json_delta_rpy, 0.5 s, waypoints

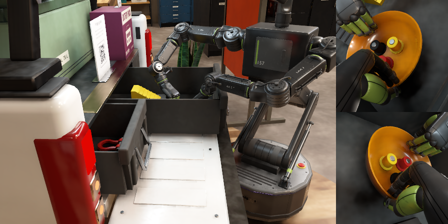R 288 -438 43, 4 -6 -100, -3 100 -6, 3, tips 14 33 125, 17 50 124, 3 52 124, -13 54 121, -27 53 109. L 283 -253 47, -9 17 -98, -9 98 18, 3, tips 14 -32 125, 21 -50 124, 5 -51 123, -13 -56 122, -27 -57 109. Camera 1388 430 721, -69 -56 -45, -62 78 -3

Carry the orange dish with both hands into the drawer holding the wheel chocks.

{"right": {"position": {"x": -0.6, "y": 0.2, "z": 5.7}, "rotation": {"roll": -0.3, "pitch": 0.2, "yaw": -0.2}, "grip": 0.32, "thumb": {"thumb_x": 0.5, "thumb_y": -10.0, "thumb_z": -1.0}, "index": {"index_x": 0.9, "index_y": 17.7, "index_z": 0.9}, "middle": {"middle_x": 0.0, "middle_y": 16.5, "middle_z": 1.0}, "ring": {"ring_x": 0.0, "ring_y": 15.3, "ring_z": -0.1}, "little": {"little_x": -1.0, "little_y": 17.2, "little_z": 0.7}}, "left": {"position": {"x": 0.6, "y": -0.7, "z": 21.5}, "rotation": {"roll": 0.6, "pitch": 0.1, "yaw": 0.4}, "grip": 0.32, "thumb": {"thumb_x": 1.0, "thumb_y": 10.1, "thumb_z": -1.1}, "index": {"index_x": 0.0, "index_y": -17.7, "index_z": 1.3}, "middle": {"middle_x": 0.0, "middle_y": -16.2, "middle_z": 1.9}, "ring": {"ring_x": 0.0, "ring_y": -13.5, "ring_z": -0.4}, "little": {"little_x": -1.3, "little_y": -15.4, "little_z": 0.0}}}
